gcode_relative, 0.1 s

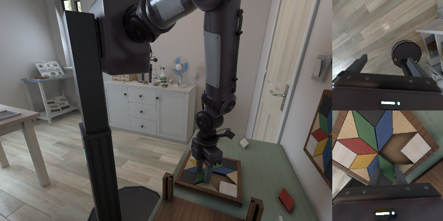R 162 -426 38, 0 0 -100, -18 -98 0, 37. L 339 365 244, 0 0 -100, 0 -100 0, 110. Base. Camera -201 -740 442, 51 79 -34, 84 -54 1

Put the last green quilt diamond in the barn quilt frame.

T1 G91 G1 X-0.4 Y-0.2 Z-1.4 A0.0 B0.0 C0.0 S32.2
